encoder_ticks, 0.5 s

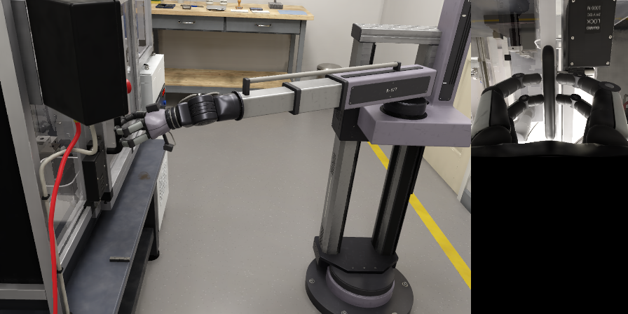R joints 64 147 155 -55 -31 -31, 398 -935 326, 0 -95 -30, 100 0 0, 19, tips 18 -18 129, 18 17 128, -18 17 128, -18 -17 128. Torso joints 685. Camera 1475 -646 805, -89 3 -45, 2 100 4
2772,147,155,1427,1692,1691,19,18,-18,129,18,17,128,-18,17,128,-18,-17,128,685

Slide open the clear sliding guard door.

2774,150,157,1400,1704,1713,14,18,-15,129,18,13,129,-18,13,129,-18,-13,129,685
